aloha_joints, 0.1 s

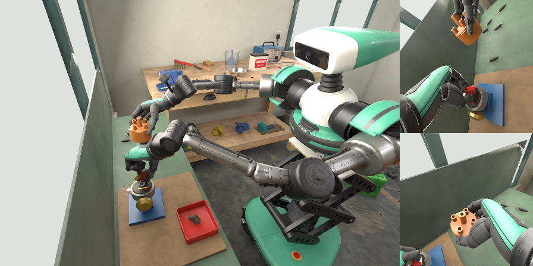R joints 99 36 -70 86 41 -72 112, 746 -130 206, 50 47 -73, 68 -74 0, 65, tips 15 6 124, 21 85 125, 4 86 125, -13 81 122, -27 81 110. L joints 94 12 -51 51 65 -66 -28, 754 43 141, 22 4 -97, -60 80 -10, 8, tips 15 -29 124, 15 -61 126, 6 -44 69, -10 -40 61, -21 -39 55. Torso joints 143. Base. Camera 714 531 587, -23 -81 -54, -96 27 0
[1.638, 0.208, -0.887, 0.887, 1.128, -1.152, -0.484, 0.08, 0.015, -0.029, 0.124, 0.015, -0.061, 0.126, 0.006, -0.044, 0.069, -0.010, -0.040, 0.061, -0.021, -0.039, 0.055, 1.734, 0.625, -1.227, 1.504, 0.707, -1.261, 1.959, 0.67, 0.015, 0.006, 0.124, 0.021, 0.085, 0.125, 0.004, 0.086, 0.125, -0.013, 0.081, 0.122, -0.027, 0.081, 0.110, 0.143, 0.000, 0.000, 0.000]

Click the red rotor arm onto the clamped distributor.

[1.648, 0.206, -0.884, 0.888, 1.128, -1.162, -0.479, 0.00, 0.017, -0.049, 0.118, 0.019, -0.042, 0.119, 0.006, -0.044, 0.067, -0.010, -0.040, 0.059, -0.021, -0.039, 0.053, 1.734, 0.626, -1.227, 1.505, 0.708, -1.262, 1.959, 0.52, 0.017, 0.054, 0.112, 0.019, 0.057, 0.121, 0.005, 0.069, 0.122, -0.012, 0.074, 0.121, -0.027, 0.081, 0.110, 0.143, 0.000, 0.000, 0.000]
